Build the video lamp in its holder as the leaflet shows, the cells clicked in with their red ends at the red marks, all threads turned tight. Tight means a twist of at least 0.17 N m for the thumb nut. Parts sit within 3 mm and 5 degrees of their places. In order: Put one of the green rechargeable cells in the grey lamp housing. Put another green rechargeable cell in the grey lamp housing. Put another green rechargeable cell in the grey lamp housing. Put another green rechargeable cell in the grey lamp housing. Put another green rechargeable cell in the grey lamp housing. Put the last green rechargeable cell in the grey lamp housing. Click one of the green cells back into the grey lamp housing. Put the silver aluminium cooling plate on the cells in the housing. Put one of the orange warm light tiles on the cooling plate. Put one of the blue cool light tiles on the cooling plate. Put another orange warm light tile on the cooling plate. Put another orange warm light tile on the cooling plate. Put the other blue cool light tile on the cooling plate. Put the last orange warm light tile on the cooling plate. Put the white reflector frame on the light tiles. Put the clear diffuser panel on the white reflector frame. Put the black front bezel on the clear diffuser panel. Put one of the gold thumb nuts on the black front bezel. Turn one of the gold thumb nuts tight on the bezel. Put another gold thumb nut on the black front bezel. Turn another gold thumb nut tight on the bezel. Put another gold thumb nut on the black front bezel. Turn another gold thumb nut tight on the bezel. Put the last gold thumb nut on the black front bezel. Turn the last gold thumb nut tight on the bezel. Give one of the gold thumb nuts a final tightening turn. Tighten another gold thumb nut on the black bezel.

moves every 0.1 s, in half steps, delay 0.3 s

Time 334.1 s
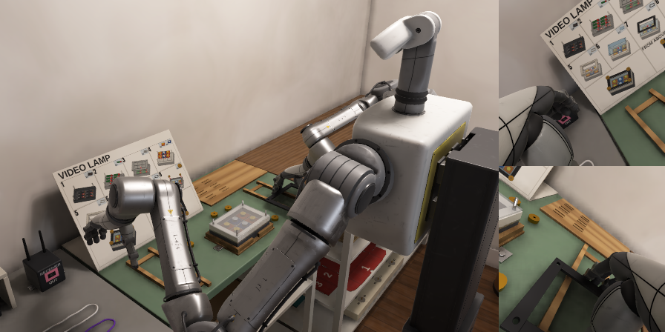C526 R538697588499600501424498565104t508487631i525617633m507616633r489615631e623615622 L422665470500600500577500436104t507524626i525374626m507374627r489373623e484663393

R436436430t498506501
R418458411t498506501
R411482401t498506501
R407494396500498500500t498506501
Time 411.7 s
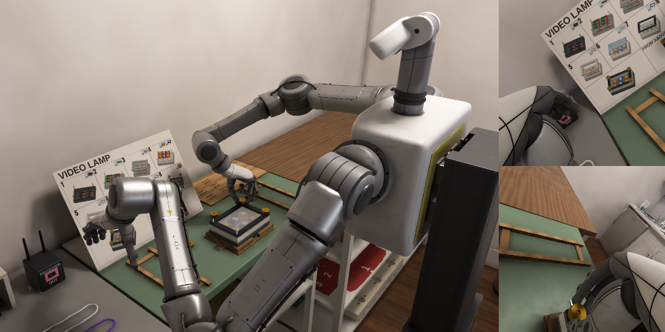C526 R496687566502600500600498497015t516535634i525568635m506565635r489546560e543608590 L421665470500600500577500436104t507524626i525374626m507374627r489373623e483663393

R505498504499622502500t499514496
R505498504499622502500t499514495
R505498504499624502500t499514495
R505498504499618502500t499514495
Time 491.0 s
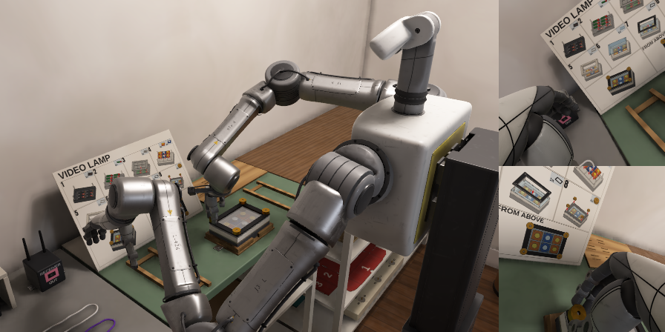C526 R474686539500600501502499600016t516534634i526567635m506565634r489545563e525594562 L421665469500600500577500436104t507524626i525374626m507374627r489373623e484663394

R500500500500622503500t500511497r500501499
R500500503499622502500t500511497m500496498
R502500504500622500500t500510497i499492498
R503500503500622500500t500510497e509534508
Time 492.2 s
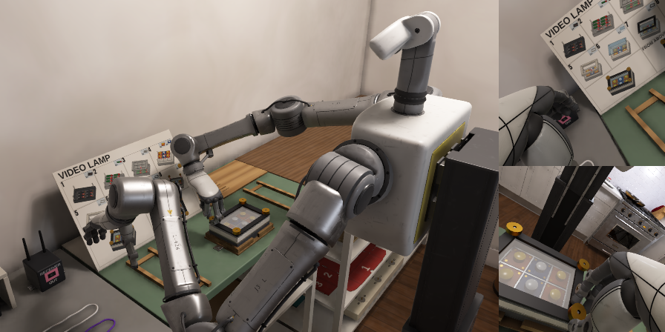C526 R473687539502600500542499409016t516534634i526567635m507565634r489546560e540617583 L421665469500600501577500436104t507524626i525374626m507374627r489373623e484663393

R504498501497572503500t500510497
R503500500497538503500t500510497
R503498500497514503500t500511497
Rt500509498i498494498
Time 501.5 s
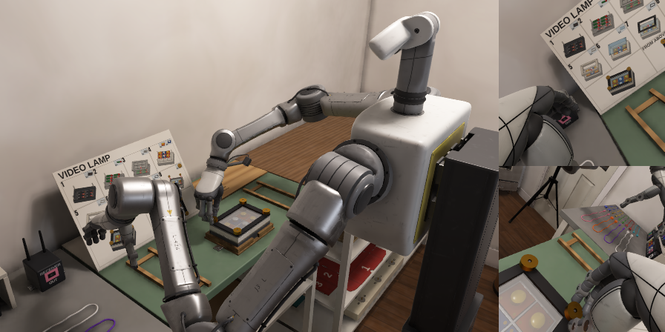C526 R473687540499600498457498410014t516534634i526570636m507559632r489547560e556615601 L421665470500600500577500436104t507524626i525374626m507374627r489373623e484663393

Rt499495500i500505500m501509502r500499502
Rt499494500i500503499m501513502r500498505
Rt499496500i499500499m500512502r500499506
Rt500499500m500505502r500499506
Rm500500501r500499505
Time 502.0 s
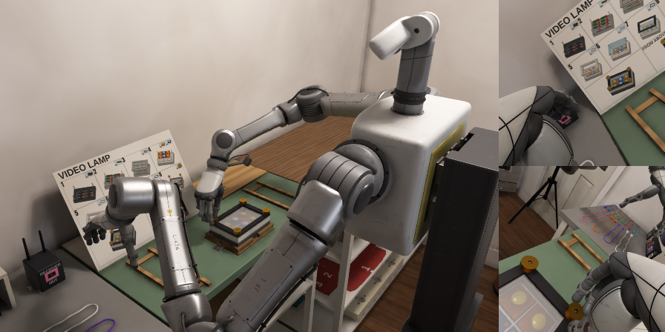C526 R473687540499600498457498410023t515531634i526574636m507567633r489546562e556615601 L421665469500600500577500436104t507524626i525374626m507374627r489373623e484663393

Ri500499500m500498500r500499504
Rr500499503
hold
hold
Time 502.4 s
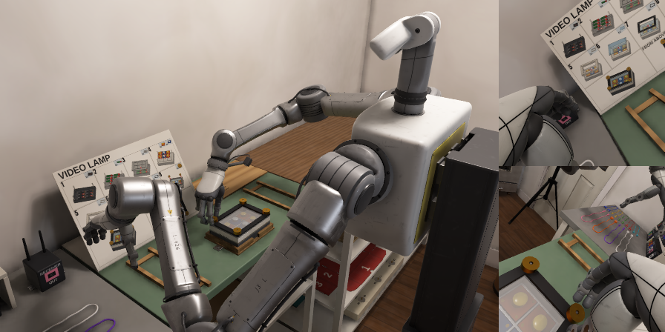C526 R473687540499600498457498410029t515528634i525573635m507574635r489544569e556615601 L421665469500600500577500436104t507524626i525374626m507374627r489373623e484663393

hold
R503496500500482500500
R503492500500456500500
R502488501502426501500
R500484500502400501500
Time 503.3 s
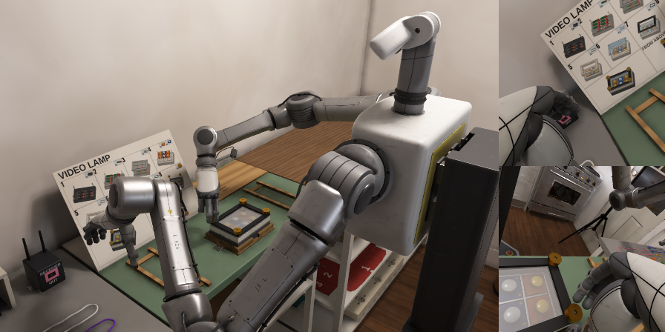C526 R473684540500600498527498404028t515528634i525573635m507573635r489543571e542617586 L421665470500600500577500436104t507524626i525374626m507374627r489373623e484663393

R504494498503384500500
R504496498503382500500
R505496497504382498500
R506496500504384501500
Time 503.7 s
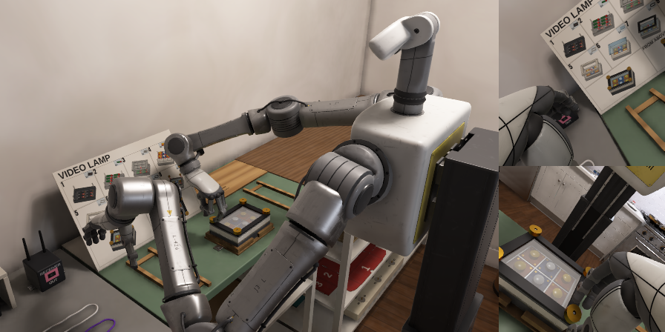C526 R473684539501600498590498457028t515529634i525573635m507573635r489543571e527613562 L421665469500600500577500436104t507524626i525374626m507374627r489373623e484663393

R506496500504382501500
R506496502503382500500
R506496502503382500500
R506496500502384501500e505440522
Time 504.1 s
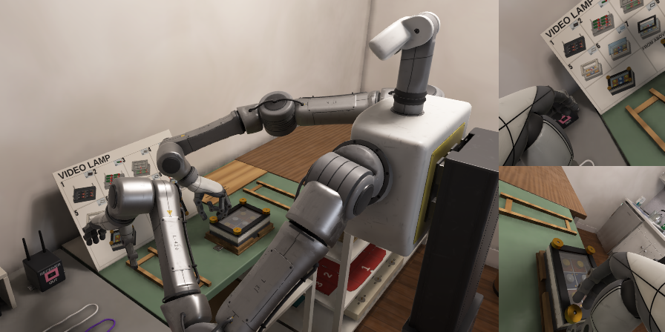C526 R473684538501600500591499540028t515528634i525573635m507573635r489543571e523604553 L421665469500600500577500436104t507524626i525374626m507374627r489373623e483663394

R506496500500386500500
R504498501500386500500e516444537
R506502502500386500500
R506506500500386500500
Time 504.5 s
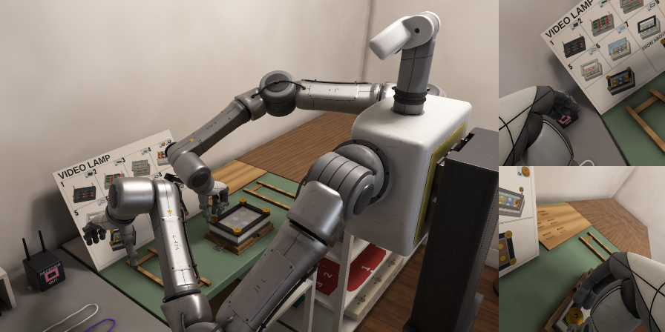C526 R473684539500600501528499596028t515528634i525573635m507573635r489543571e524590558 L421665469500600501577500436104t507524626i525374626m507374627r489373623e484663394

R506506500500404500500
R504506501500428500500
R503504503500460500500
R503502500499486502500
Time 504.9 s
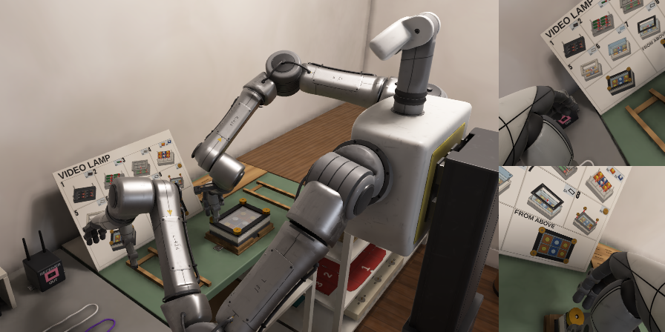C526 R474685539500600502450498587028t515528634i525573635m507573635r489543571e529579567 L421665470500600501577500436104t507524626i525374626m507374627r489373623e483663394

hold
R503498500
hold
hold
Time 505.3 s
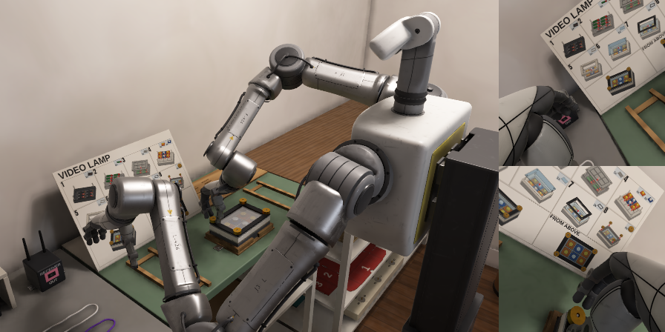C526 R474686539499600501435498576028t515529634i525573635m507573635r489543571e530577570 L421665469500600501577500436104t507524626i525374626m507374627r489373623e483663394

R504498501
hold
R504498501
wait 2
Rt500501500i500499500
R504500501t501504500i500496500m500496500
R504502501t501505500i500495500m500492500
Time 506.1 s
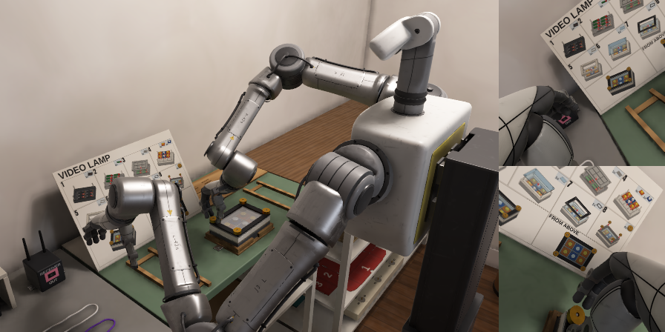C526 R474686539499600501436498577028t515529634i525572635m507573635r489543571e530577570 L421665469500600500577500436104t507524626i525374626m507374627r489373623e483663394

R504504501i500495500
Rt500499500i500495500m500495500
R503500500500502500500t500505498i500497499m500498499
R504498498500512500500t502519494i499492497m499493497r500500497
R504498498500528500500t504532488i498486495m499488494
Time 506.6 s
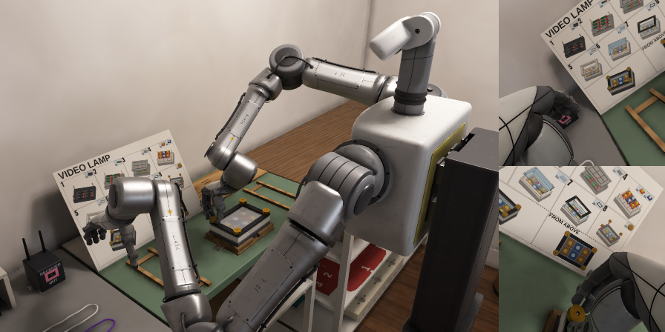C526 R474686539499600501436498577019t515532634i526568636m507566635r489543571e530578570 L421665469500600500577500436104t507524626i525374626m507374627r489373623e483663394

R503498500500546500500t504533486i497483494m499486493r500500497
R500498500500558500500t503532486i496482493m499485493r500500497
R501498498500562500500t503532486r500500497
R503498500500564500500t503531486r500500497
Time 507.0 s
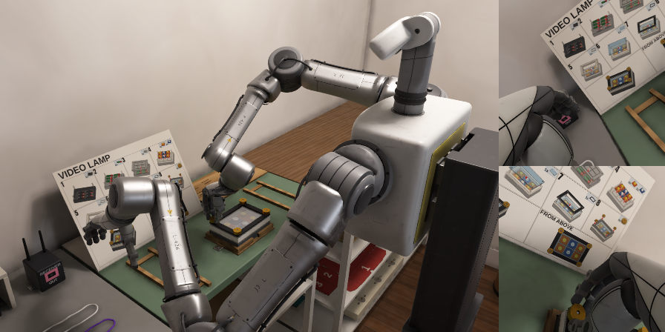C526 R474687539499600501452499588014t516535633i527567635m507564634r489543568e528580567 L421665469500600500577500436104t507524626i525374626m507374627r489373623e483663394

R503498500500566500500t503531486i497481493r500501497
R503498500500564500500t503532486r500501497
R503498500500552500500t503532486r500501497
R502498501500536500500t503532487
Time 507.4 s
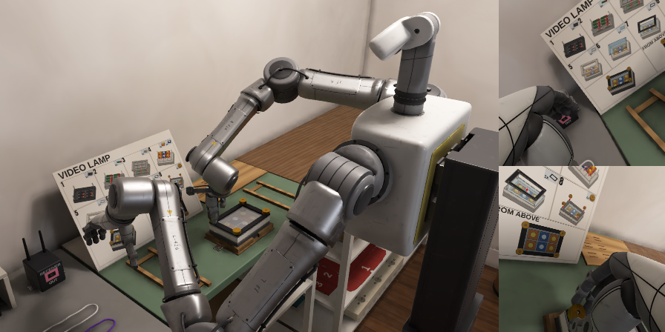C526 R474687539500600501497499600013t516536633i526567635m506564634r489544564e525587562 L421665469500600500577500436104t507524626i525374626m507374627r489373623e483663394

R503498500500520500500t503532486r500501498
Rt503532486m500487494
Rt503532486r500502499
Rt503532486
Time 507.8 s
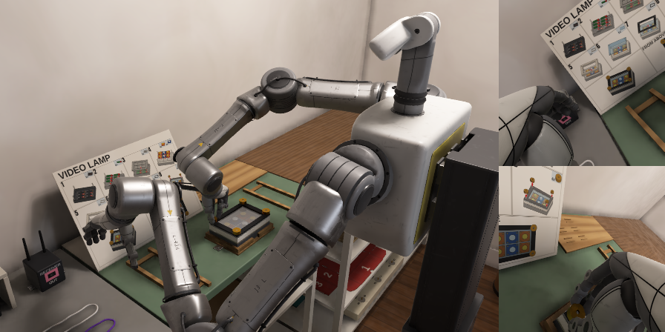C526 R474687539501600501525498597013t516536634i527567635m506563634r489545561e524592559 L421665469500600500577500436104t507524626i525374626m507374627r489373623e483663394

R502498501500504500500t503532486
R502498501500516500500t503532486
R500498500500530500500t503532486i495481492
R499498502500548500500t503532486
R497498503502562501500t502531486i495480492m500490495
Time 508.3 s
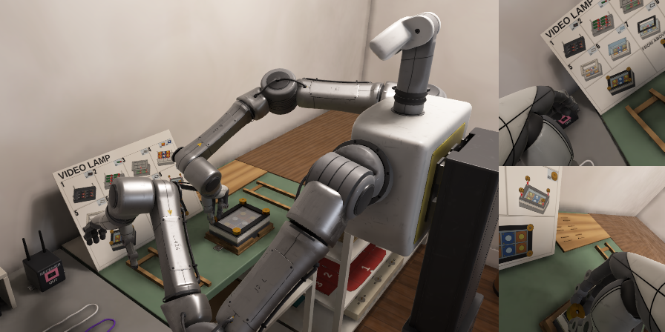C526 R474687539501600501530498595013t516536634i527567635m506563634r489547560e524593559 L421665469500600501577500436104t507524626i525374626m507374627r489373623e483663394

R497498503502558501500t502531486i496479492m501492496
R499498504500542500500t502531486
R498498506499524502500t502531486m500492496
Rt502531486
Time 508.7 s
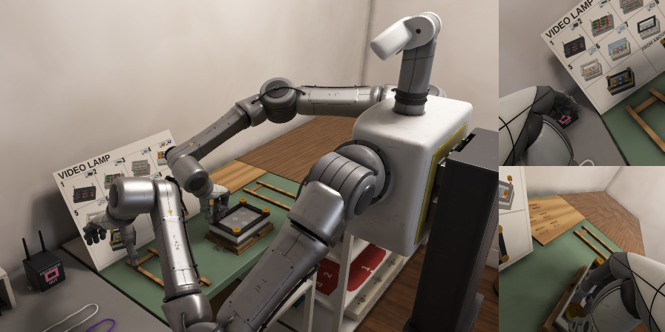C526 R474687538502600501563498578011t516536633i527568635m506560633r489547560e523600555 L421665469500600501577500436104t507524626i525374626m507374627r489373623e483663394

Rt502530487m499492496
Rt502530487
R500498506t501523491i495484494m500494497
R502498504t500508497i498494498m500498499
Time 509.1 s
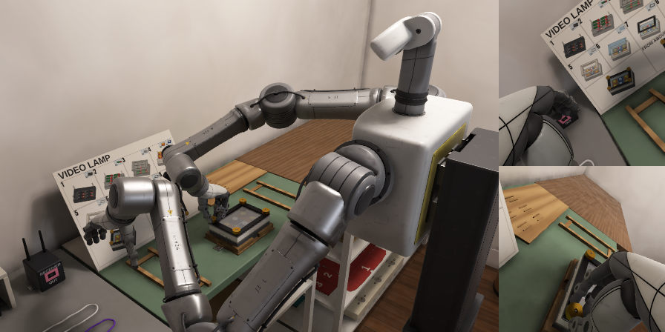C526 R474686538502600501570498571011t516536633i528568636m506561633r489547560e523601555 L421665469500600501577500436104t507524626i525374626m507374627r489373623e483663394

R503498503t500499500i501500500m500501500
Ri501500500
Ri500501500m500501500
Rt500500499i499501500m500501500
Rt500498500i500503500m500503500
Rt499495500i499506500m501509501r500499503
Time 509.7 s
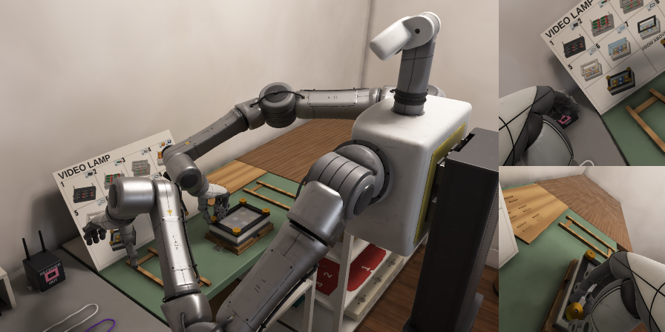C526 R474686538501600501570498571016t516534634i529569636m506562634r489547560e523601555 L421665470500600500577500436104t507524626i525374626m507374627r489373623e483663394

Rt499495500i498504499m501511501r500497506
Rt499497500i498501499m501510501r500497507
Rt500502501i498496500m500499501r500498508
R503498500t501507501i499492501m500492501
R502498501t501509500i499490500m500489500
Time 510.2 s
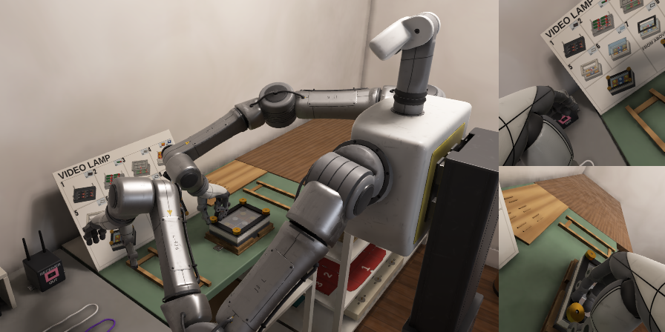C526 R474686539501600501571498571028t515529634i527574635m507572635r489545565e523601555 L421665470500600500577500436104t507524626i525374626m507374627r489373623e483663394

R502498504t501507499i500497499m500498499
R502498504t501517495i499493497m500495497r500501498
Rt503529488i498488495m499490494r500500497
R503498503502504501500t504534484i497485494m499486493r500500497
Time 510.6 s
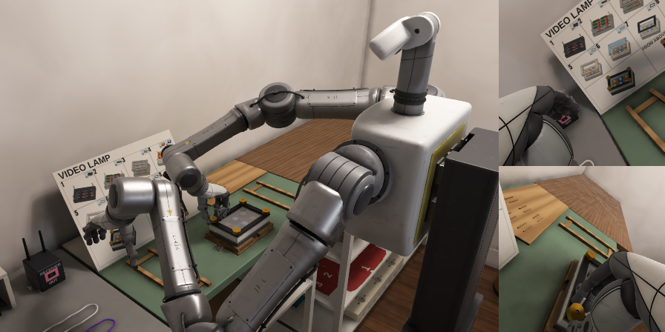C526 R474686539501600501571498571018t516533635i526568636m507567636r489543571e523601555 L421665469500600500577500436104t507524626i525374626m507374627r489373623e483663394

R502498504502516501500t503532485r500500497
R503496505500532500500t504533486i497482494m500486494r500500497
R503496505500550500500t503533486r500500497
R503498503500562500500t503533485i497483494m500487494r500500497
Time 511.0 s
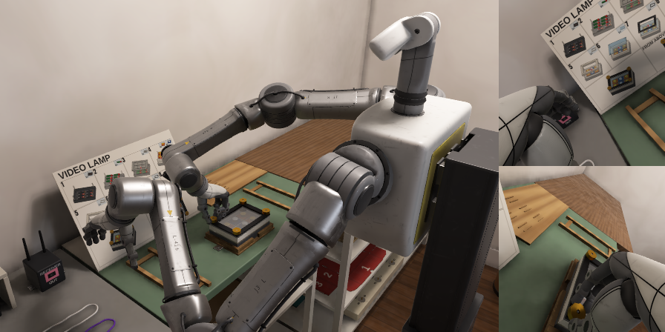C526 R474687538501600501572498569015t516536634i526568635m506566634r489544568e523602555 L421665469500600501577500436104t507524626i525374626m507374627r489373623e483663394

R503498503500556500500t503533485r500501497
R504498501500540500500t503533485i497485494r500501497
R506498500500520500500t503533485m499485493
R506498500500508500500t503533485i497486495r500501498
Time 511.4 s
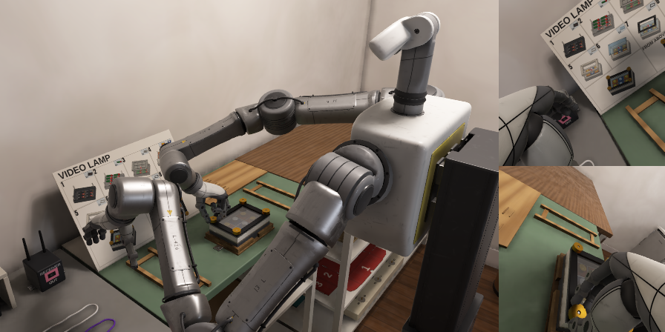C526 R473687539502600501592498539014t516536634i526566635m507567634r489544564e523608553 L421665470500600500577500436104t507524626i525374626m507374627r489373623e483663394

Rt503533485
Rt503533485r499501499
R507498501500504500500t503533485r499501499
R507498501500516500500t503533485
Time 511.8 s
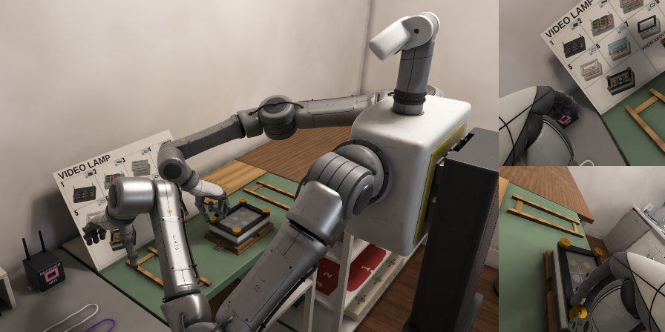C526 R473687539502600500596498527014t516536634i527565635m507567635r489545561e523610552 L421665469500600500577500436104t507524626i525374626m507374627r489373623e483663394

R507498501500534500500t503533485
R507498501500552500500t503533485
R508498499500562500500t503533485
R508498499500556500500t503533485
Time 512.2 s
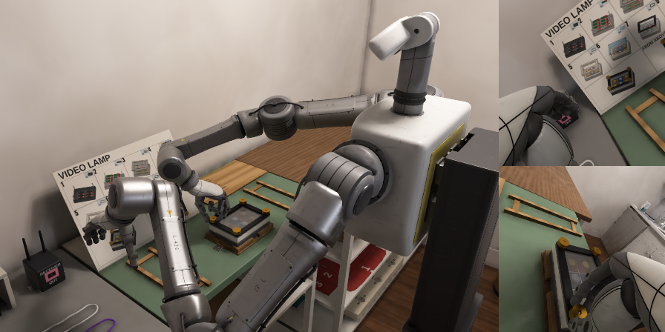C526 R473687539502600500598498519014t516536634i527565635m507567635r488546560e524611553 L421665469500600501577500436104t507524626i525374626m507374627r489373623e483663394

R508498499500542500500t503533485
R507496498499524502500t503533485m499483493
Rt503532486i497490496
Rt502532486m500482492
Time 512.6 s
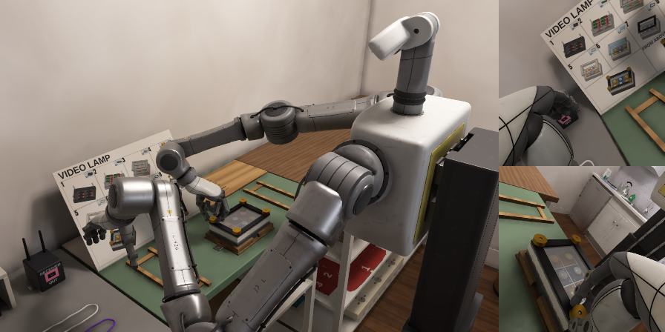C526 R473687540502600500598498481013t516537633i526563634m506568635r488546560e525615556 L421665470500600500577500436104t507524626i525374626m507374627r489373623e483663394

R505498494500500500500t502532486
Rt502531486
Rt502531486
R505496494500504500500t502531486
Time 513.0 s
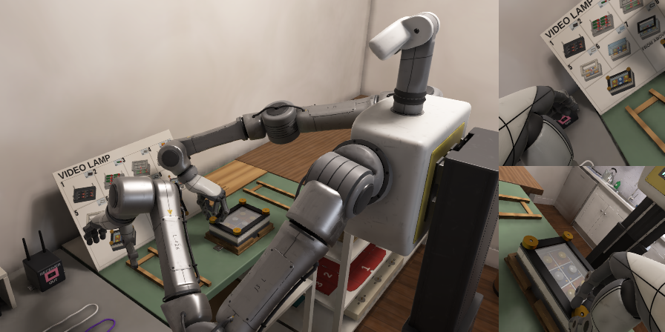C526 R473687540502600499597498474012t516537633i525562634m506569635r488546560e526615557 L421665470500600500577500436104t507524626i525374626m507374627r489373623e484663393

R505496494499516502500t502531486
R505498494499532502500t502531486e506502515
R505498494499550502500t501531486e513506532
R504496493500560500500t501531486i498491496
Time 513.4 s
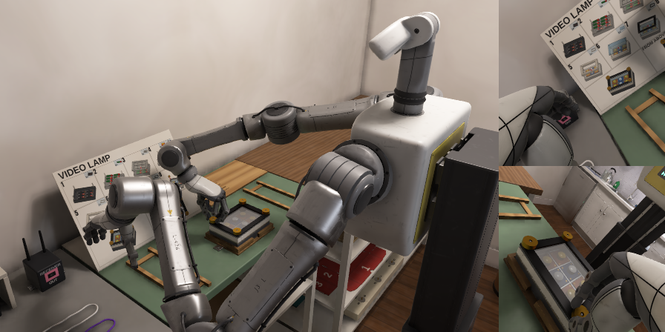C526 R473687540502600500596498472012t516537633i525562634m506569635r488546560e526615558 L421665470500600500577500436104t507524626i525374626m507374627r489373623e484663393

R504496493499554502500t501531486m499480491
R502498491499540502500t501532486i498492497
R501496490499524502500t501531486
Rt500528487i499495498m498478490
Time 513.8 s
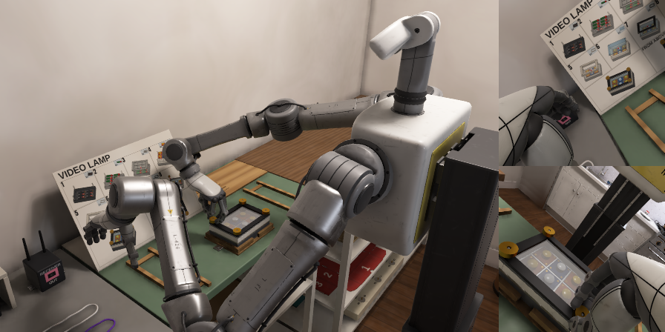C526 R474687540502600499580498440012t516537633i525561634m508570635r488546560e530616568 L422665470500600500577500436104t507524626i525374626m507374627r489373623e484663393

R498498490t500528487i499496498
Rt500528487
Rt500520492i499497499m497484494
R500498494t500506498i500499500m499495499
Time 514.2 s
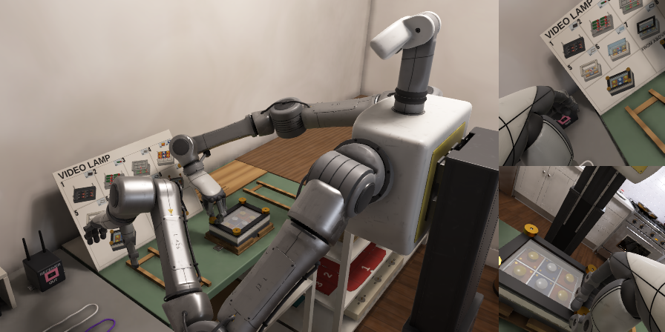C526 R474686540502600499571498429008t517540633i525559633m509570635r488546560e532617571 L422665470500600500577500436104t507524626i525374626m507374627r489373623e484663393

R503498497t500499500i501500500m499500500
Ri500500499m500500499
Ri500501500
Rt500500499m501500500
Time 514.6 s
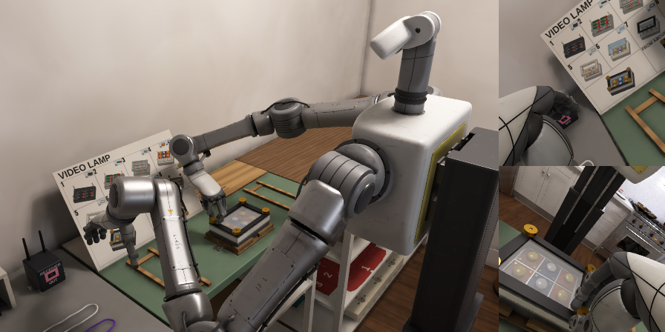C526 R475686541502600499571498429011t517538633i525560634m509571636r488546560e532617572 L422665470500600500577500436104t507524626i525374626m507374627r489373623e484663393

Rt500498500i499503500m500502500
Rt499493500i500507501m499505500r500499504
Rt499492501i500510501m498504499r501497507
Rt499492501i500510502m498501500r501497507
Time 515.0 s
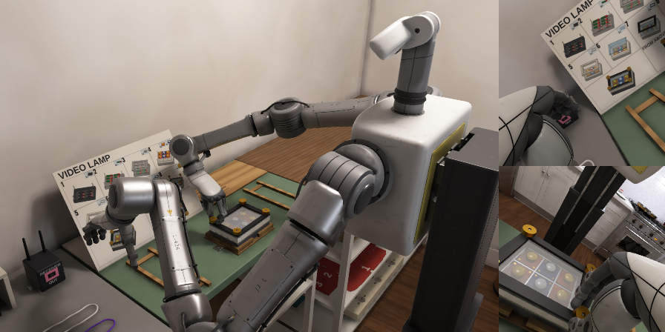C526 R474687540502600499571498429016t516536633i525563634m510573636r488546560e532617572 L421665469500600500577500436104t507524626i525374626m507374627r489373623e484663393

R503498500t499497501i500504501m499498500r500499506
R501498498t500500501m499497500r500500504
R500498494t500502500m500497500r500500503
R499498492
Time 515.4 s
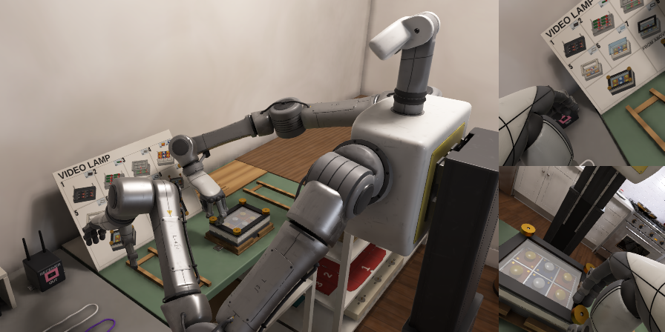C526 R474687540501600499571498429031t515527634i525574635m507576635r489543568e532617571 L421665469500600501577500436104t507524626i525374626m507374627r489373623e484663393

Rm500499500
hold
hold
hold
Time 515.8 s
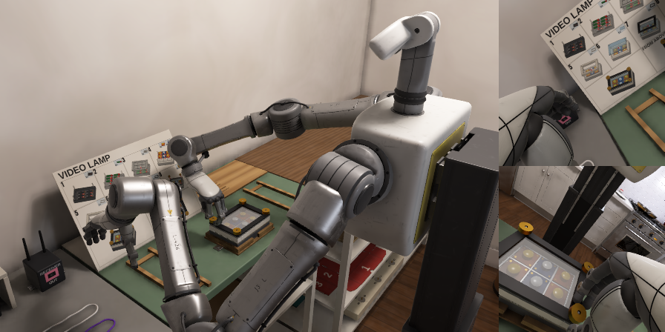C526 R473687539502600499571498429027t515529634i525573635m507573635r489543571e532617570 L421665469500600501577500436104t507524626i525374626m507374627r489373623e484663393

hold
Rt500503500i500496500m500496500
Rt501506500i500493500m500495500
Rt501504500i500495500m500495500
Rt501504500i500499500m500495500
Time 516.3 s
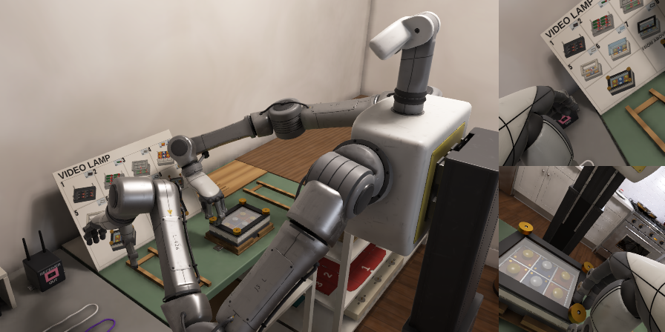C526 R473687539501600499571498429027t515529634i525572635m507573635r489543571e532617570 L421665470500600500577500436104t507524626i525374626m507374627r489373623e484663393

Rt500499500i500501500m500495500
Rt501508498i499494498m500497498
Rt502520493i498487496m499492495r500501497
Rt502520494i499489497r500500497
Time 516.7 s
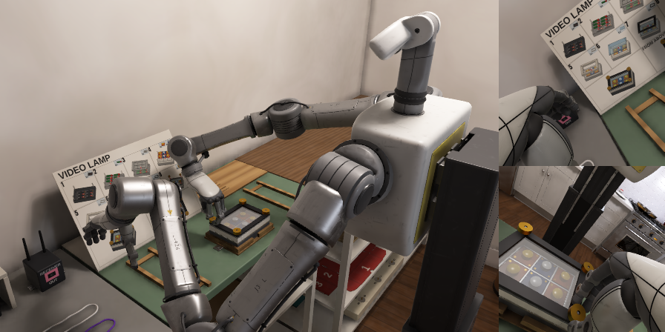C526 R473687539501600499571498429018t516533634i525569636m507566636r489543571e532617570 L421665469500600500577500436104t507524626i525374626m507374627r489373623e484663393

Rt502522492i499488496m499491496r500500497
Rt502523492i498487496m500491496r500500497
Rt502523492i497486496r500500497
Rt502523492r500500497
Rt502523491m499491496r500501497
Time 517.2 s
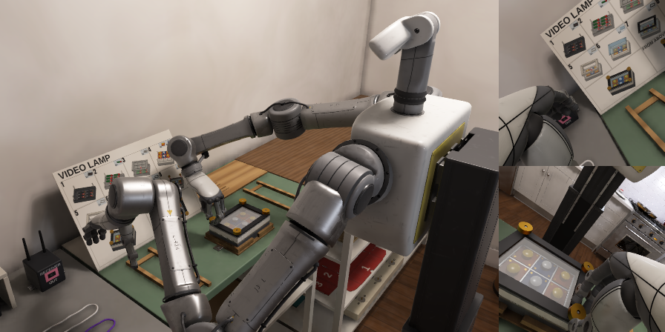C526 R473687539501600499571498429015t516535634i526568635m506565634r489544567e532617570 L421665469500600500577500436104t507524626i525374626m507374627r489373623e484663393

Rt502523491r500501497
Rt502523491r500501497
Rt502523492i498486495r500501498
Rt501523492
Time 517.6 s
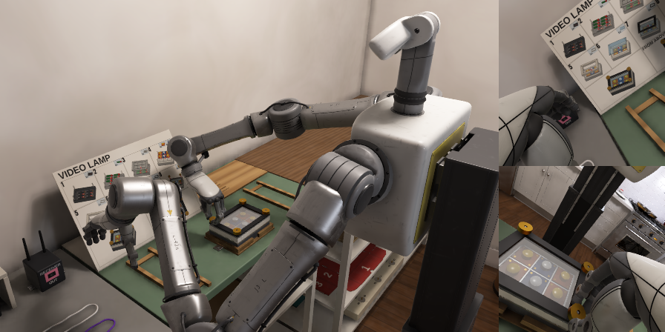C526 R473687539502600499571498429015t516535634i525568636m506565634r489545563e532617570 L421665469500600500577500436104t507524626i525374626m507374627r489373623e484663393

R504496501500506500500t501523492m500491497r500502499
R504496501500516500500t501523491
R504498501499524502500t501523491
R504498501499526502500t502527489i498485494m500490495
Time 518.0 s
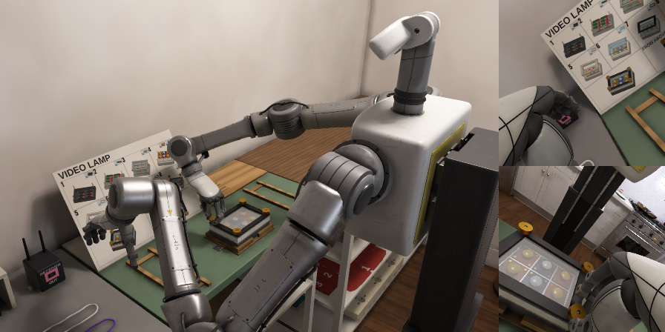C526 R473687539502600499570498428015t516535634i525567636m506565634r489546561e532617570 L421665469500600501577500436104t507524626i525374626m507374627r489373623e484663393

R504498501500528500500t502530487i497484494m500488494
R506498500500528500500t503533485i497482493m500486493
R506496500500528500500t503533486
R506496500499526502500t503533485m499487494
